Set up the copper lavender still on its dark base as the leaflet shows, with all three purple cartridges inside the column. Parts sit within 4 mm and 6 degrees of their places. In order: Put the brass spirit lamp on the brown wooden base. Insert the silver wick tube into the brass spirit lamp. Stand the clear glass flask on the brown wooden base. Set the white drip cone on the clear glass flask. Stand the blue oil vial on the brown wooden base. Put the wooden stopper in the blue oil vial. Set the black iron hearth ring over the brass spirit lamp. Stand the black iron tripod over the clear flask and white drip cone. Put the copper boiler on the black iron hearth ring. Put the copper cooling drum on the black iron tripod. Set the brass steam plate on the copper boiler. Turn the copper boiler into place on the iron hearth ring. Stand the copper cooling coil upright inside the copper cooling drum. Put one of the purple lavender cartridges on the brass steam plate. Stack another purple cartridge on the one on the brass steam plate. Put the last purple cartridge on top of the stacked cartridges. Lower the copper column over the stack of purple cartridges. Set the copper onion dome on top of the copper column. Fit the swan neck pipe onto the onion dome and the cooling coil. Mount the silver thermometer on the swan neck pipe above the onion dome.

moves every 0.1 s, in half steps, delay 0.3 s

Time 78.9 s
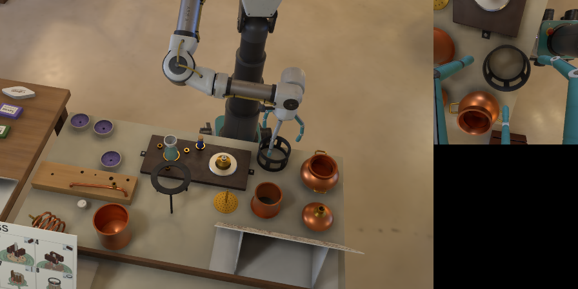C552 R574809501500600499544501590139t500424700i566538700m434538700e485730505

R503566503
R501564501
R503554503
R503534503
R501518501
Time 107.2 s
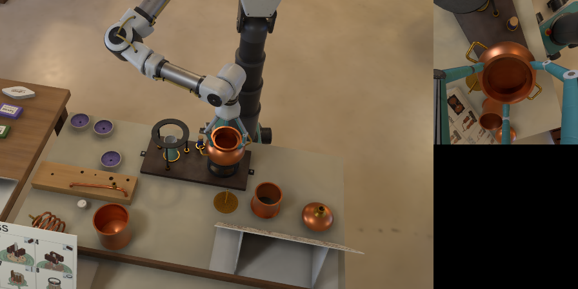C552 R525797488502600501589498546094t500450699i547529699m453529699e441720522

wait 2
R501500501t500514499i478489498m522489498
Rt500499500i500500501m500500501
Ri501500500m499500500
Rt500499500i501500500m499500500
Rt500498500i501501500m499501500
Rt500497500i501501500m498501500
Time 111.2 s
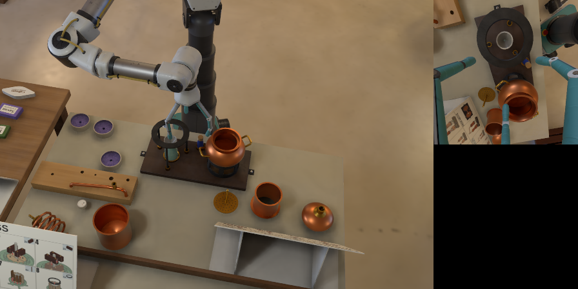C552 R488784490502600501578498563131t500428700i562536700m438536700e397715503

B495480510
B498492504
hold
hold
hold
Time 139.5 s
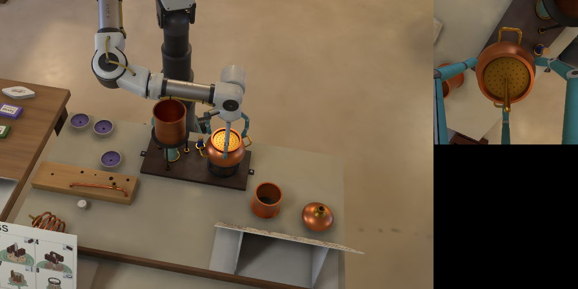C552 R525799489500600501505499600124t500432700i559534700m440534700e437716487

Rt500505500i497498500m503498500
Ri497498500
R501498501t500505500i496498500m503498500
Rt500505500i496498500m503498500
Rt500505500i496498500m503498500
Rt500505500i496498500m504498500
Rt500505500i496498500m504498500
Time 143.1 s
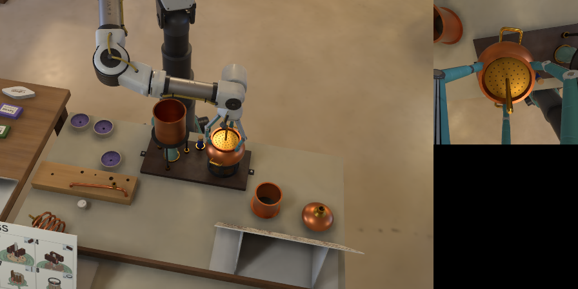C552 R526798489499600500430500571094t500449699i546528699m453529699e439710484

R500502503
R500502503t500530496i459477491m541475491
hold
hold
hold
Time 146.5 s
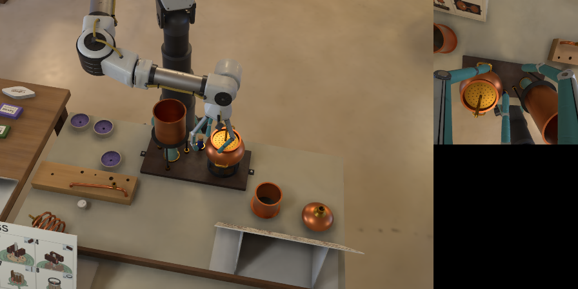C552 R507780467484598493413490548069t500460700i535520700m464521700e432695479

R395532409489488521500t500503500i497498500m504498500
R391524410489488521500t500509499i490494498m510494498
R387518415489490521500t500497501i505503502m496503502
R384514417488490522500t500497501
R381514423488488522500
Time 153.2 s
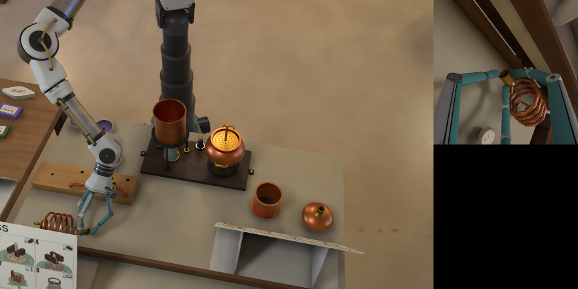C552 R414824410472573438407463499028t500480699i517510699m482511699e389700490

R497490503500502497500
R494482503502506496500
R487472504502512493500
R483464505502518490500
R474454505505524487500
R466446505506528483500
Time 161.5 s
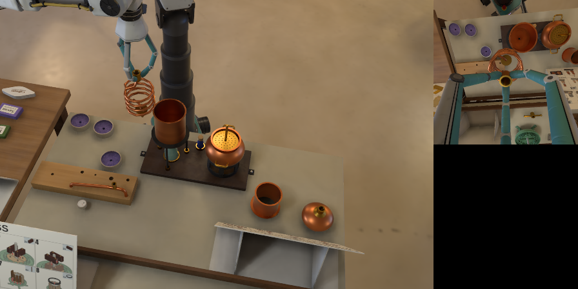C552 R456718483499600500574500433017t500485698i513507698m487508698e370660497

R569486553500448500500e559482469
R568498552500450500500
R555512541500454500500
R540524531501460499500
R523522519501472499500
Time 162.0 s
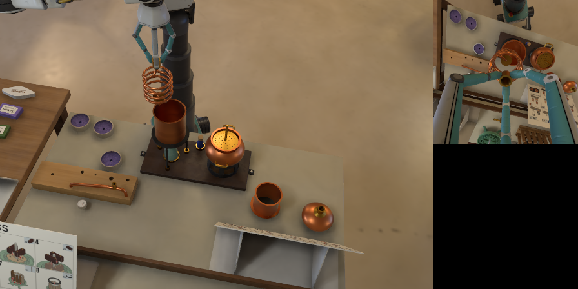C552 R470714493499600500593500464017t500485698i513507698m487508698e383657490

R511514512
R504504507500494500500
hold
hold
hold
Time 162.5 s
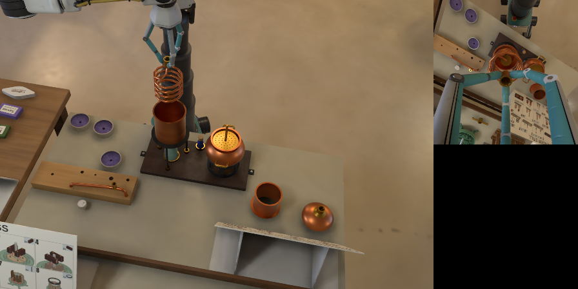C552 R476717497500600500599500485017t500485698i513507698m487508698e390657486

hold
hold
R503498503
hold
hold
R501516501497500500500
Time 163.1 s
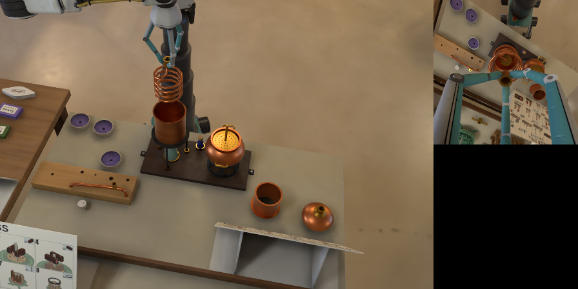C552 R476718498500600500599500485017t500485698i513507698m487508698e390657486

R501534501
R500556503494502500500
R500570503
R500576503496502498500t501521493i471480485m525485489
R501576504e484532504
R501570504
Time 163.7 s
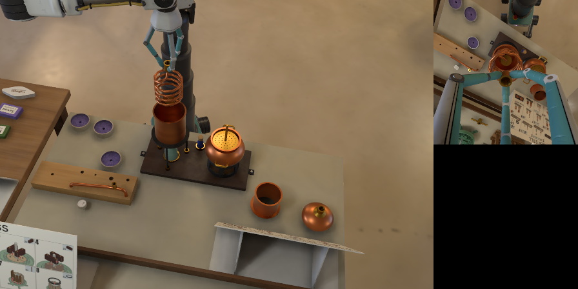C552 R476724497500600498599500485017t500485698i513507698m487508698e390661485

R503562503
R503558503
R500556503
R500554503
R500552503
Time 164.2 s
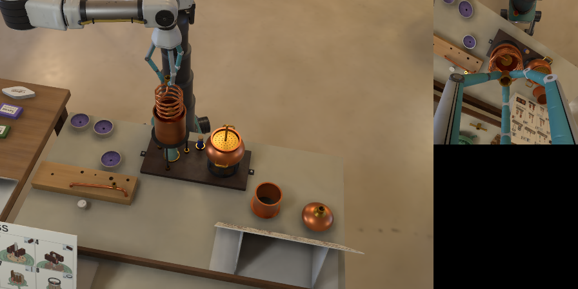C552 R476738497500600497599500484017t500485698i513507698m488508698e389667485

R501544504t501521492i470481484m524485489
R503536503
R503526503
R503520503
R501516504t501522492
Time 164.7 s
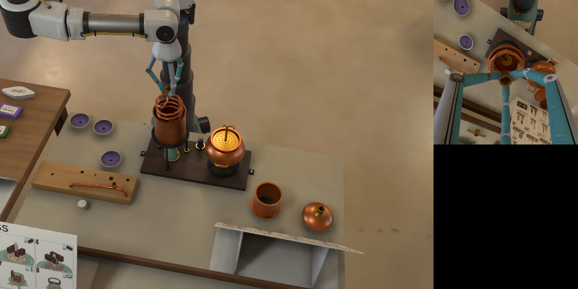C552 R476749497500600497599499484017t500485698i513507698m487507698e389672485

R503518503
R501526501
R501534501
R500536503
R500532503
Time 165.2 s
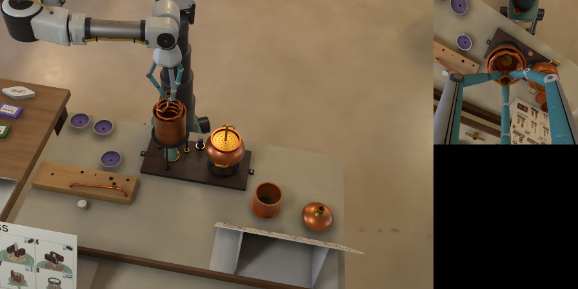C552 R476754497500600497599499484017t500485698i513507698m487507698e389675485

R501520504
hold
Rt501522492m523486490
hold
R501502501
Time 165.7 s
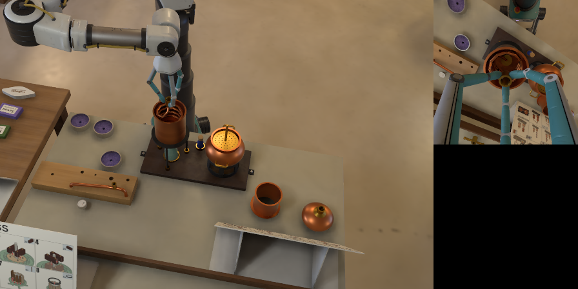C552 R476760497500600497599499484017t500485698i513507698m487507698e389677485

hold
Rt501516494i478484489m518489493
Rt500506498i492495497m506496498
Rt500499500i501500500m499500500
Rt500499500i501501500m499501500
R500502503t500498500i501501500m499501500
Rt500498500i501501500m498501500
Rt500494500i504502500m495503500
Rt500493501i506503501m494504501
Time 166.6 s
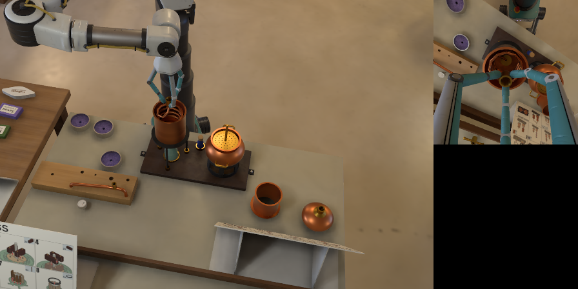C552 R476760497500600497599499484021t500483698i515509698m485508698e390678485

Ri505503501m495503501
Rt500497501i503502501m497502501
R501496501i502501500m498501500
R501484501
R501466501t500498500i502501500m498501500
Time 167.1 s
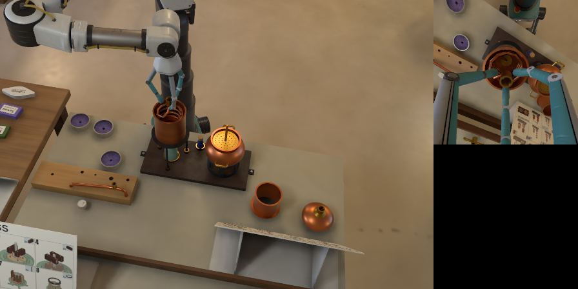C552 R476761497500600497599499484036t500475699i521512699m479512699e389678485

R497444503500506500500t500492500i507504500m493504500
R489430502500512500500t500487500i511507500m489506500e477464511
R459438497500524500500t500484500i514508500m486508500e445464527
R425458493500534500500t500484500i515508500m485508500
R398488491500542500500t500486500i513507500m487508500
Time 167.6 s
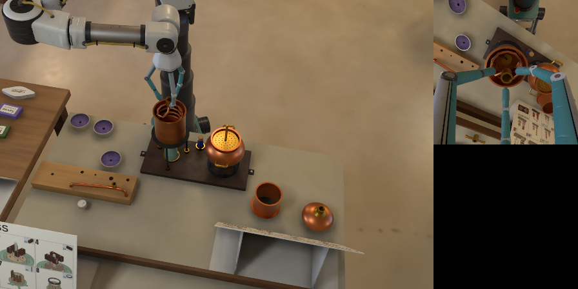C552 R476755497500600497599499483050t500468700i527516699m473516699e389676485

R383510489500546500500i508505500
R382530488500548500500
R383542487501550501500
R387552488501550501500
R391562490501550501500
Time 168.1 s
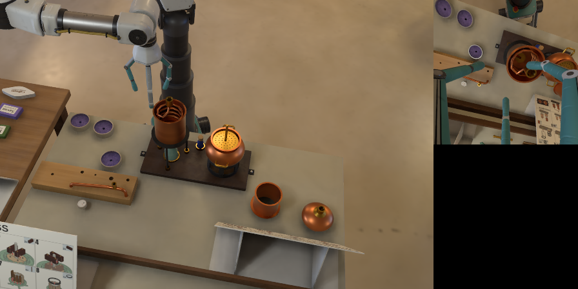C552 R457751494500600497590499456095t500446700i547527700m454527699e369673498

R400574490500548500500e421506594
R410584492500548500500e438510583
R421596492500548500500e453510566
R431604494500548500500e464514553
R442612494500548500500e478516535
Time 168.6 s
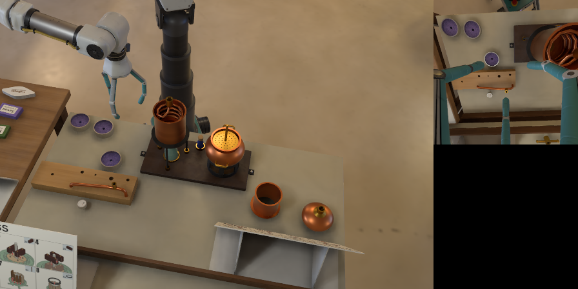C552 R437763492500600498573499431095t500446700i547527700m454527699e354676512

R452616496500548500500e488518519
R462620497500550500500
R468622498500550500500
R475624499499548499500
R482622501499548499500
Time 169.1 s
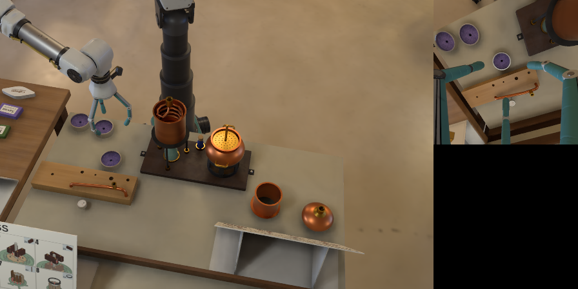C552 R424787490499600500543500410095t500446700i547527700m454527699e349679521

R486616502499544499500
R491604503499540499500
R494586503500534500500
R500568503500526500500e520528481
R500542503e515516486
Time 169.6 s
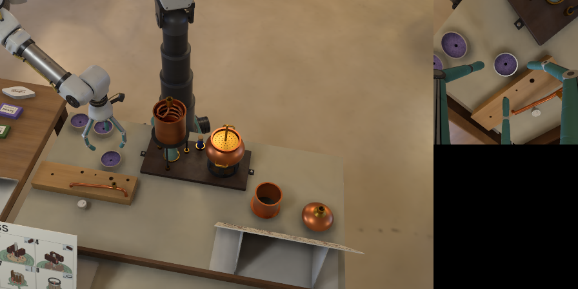C552 R420809490500600500515500401095t500446700i547527700m454527699e352685518

R501522501497508500500
hold
hold
hold
R503496503500500500500
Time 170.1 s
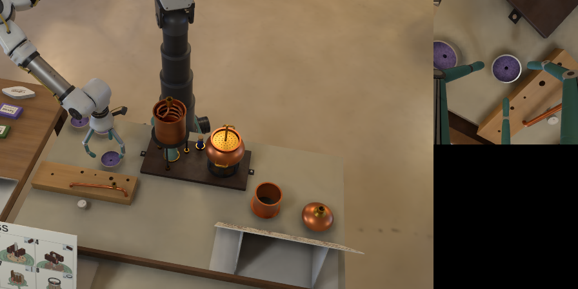C552 R419820490500600500501500400095t500446700i547527700m454527699e355690514

R503500503
R504514504
R504534504501500499500
R504552504
R501564504
R504560504
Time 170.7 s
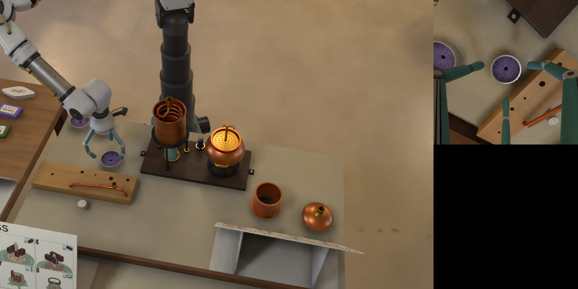C552 R420821490500600500500500400095t500446700i547527700m454527699e356691514

R501552504
R503532503
hold
hold
hold
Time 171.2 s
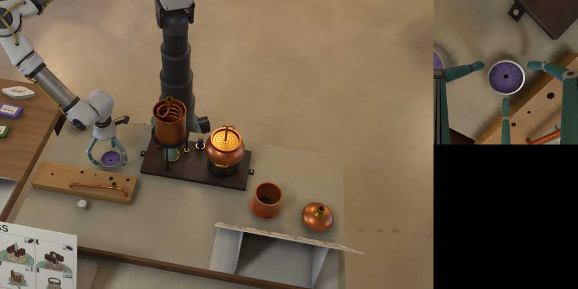C552 R420833490500600501500501400095t500446700i547527700m454527699e360696511

hold
Rt500503500i498499500m502498500
Rt500505500i496497500m504497500
Rt500505500m504497500
Rt500505500i496497500m504498500
Rt500505500i496498500m504498500
Rt500505500i495498500m504498500
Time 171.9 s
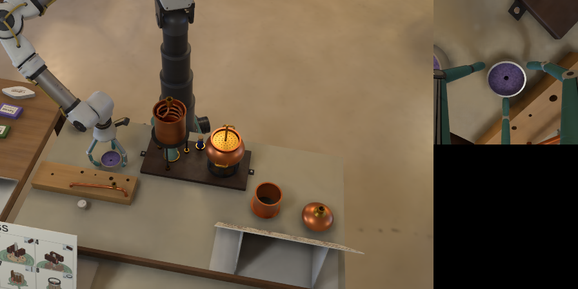C552 R420834490500600500500500400090t500449700i545526700m455526699e361698510

Rt500505500i495498500m504498500
Rt500505500i496498500m504498500
Rt500505500i500499500m501500500
Rt500503499i495497499m505497499
Rt500509498i486492498m513492498
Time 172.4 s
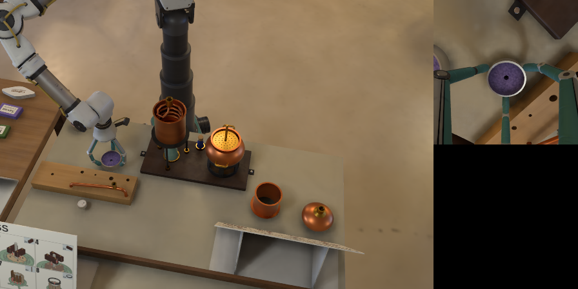C552 R420834490500600500500500400076t500457700i539522700m461523700e361698510

Rt500515497i478488496m521487496
Rt500517497i477487495m523487495
R501486501
R501472501
R503450500
R506432500
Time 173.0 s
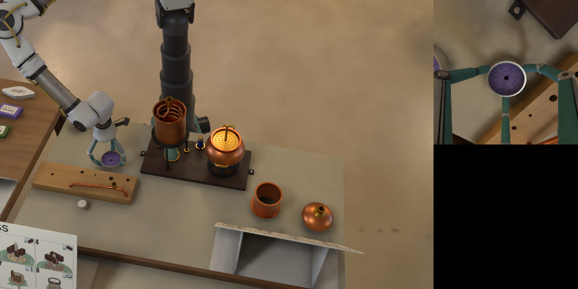C552 R420834490500600500500500400071t500460699i537521699m462522699e361698510

R509410495501502501500
R517394489
R528378477
R538370470500502500500e486456505
R551368460e496458493
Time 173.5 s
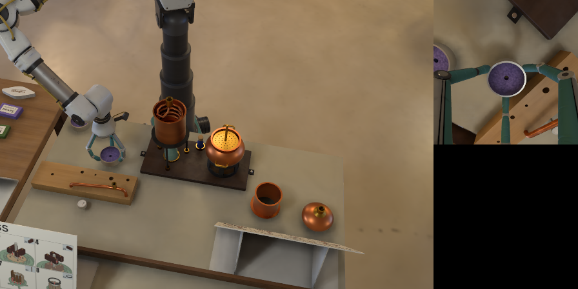C552 R420825490500600500500500400071t500460699i537521699m462522699e357693512

R561372454
R571380447
R581388443i477489495m523488495
R592396441501502501500
R601404438
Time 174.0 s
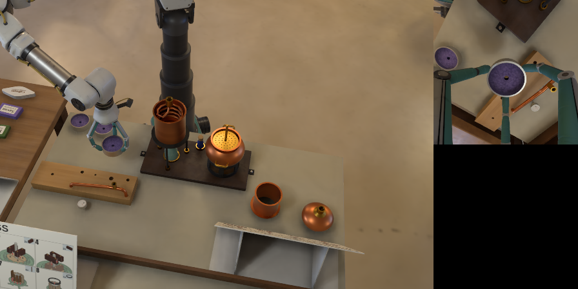C552 R428801483501600500499500400071t500460699i537521699m462522699e356685512

R611416440
R621426444e587490426
R629440453e600490425
R636450460497502500500t500515497i477488495m524489495e608492428
R642464476e614498434
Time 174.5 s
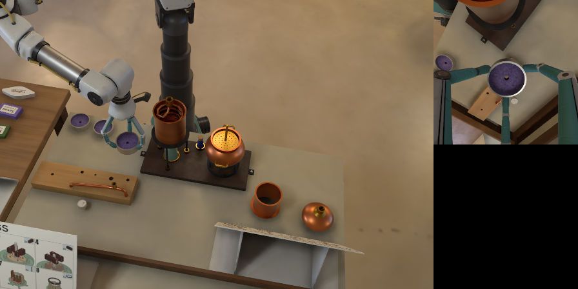C552 R448779469500600501498501400071t500461699i537522699m462522699e370682497

R646474492e619500440
R648476512499502499500
R646474527
R640466544
R636460556499502499500
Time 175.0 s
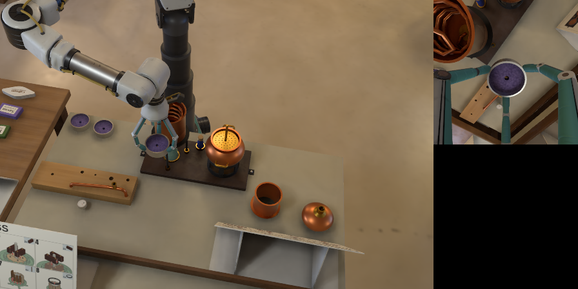C552 R475772463500600501497501400071t500461698i537522699m462523699e394681483

R631456566
R627454573
R619456580500502500500
R611462583
R597478579
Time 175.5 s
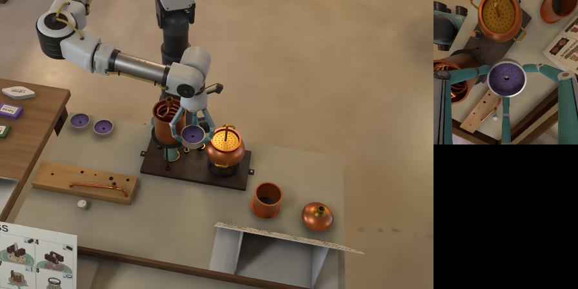C552 R500766470500600500496500400071t500461698i537522699m462523699e412681478

R581494572
R559514554
R537526536
R519526520
hold
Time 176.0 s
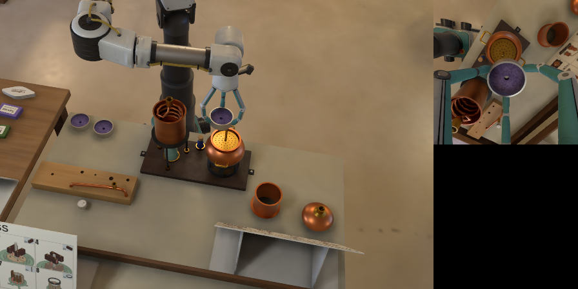C552 R521760485500600500495500400071t500461698i537522699m462523699e433680476

hold
Rt500514498i477489495
R501498504
hold
R501500504
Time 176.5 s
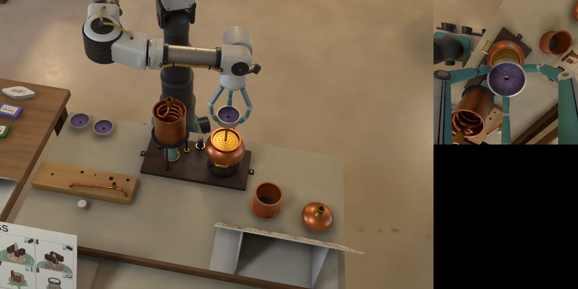C552 R526764489500600500495500400071t500461699i537522699m462523699e438682477

R500512506
R501528507497502500500
R500536508
R501536507
R501530507497500500500
R501522504
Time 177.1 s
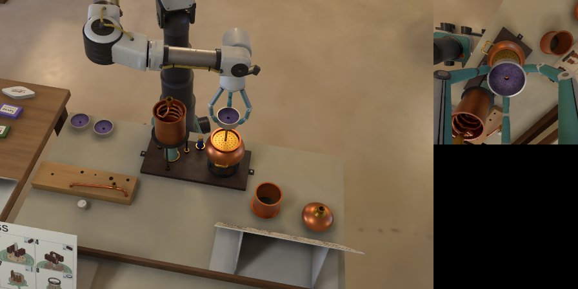C552 R525768490500600500494500400071t500461699i537522699m462522699e438684477

R503518503
R503516503
R501520501i476490495m524489495
R500526503
R500538503
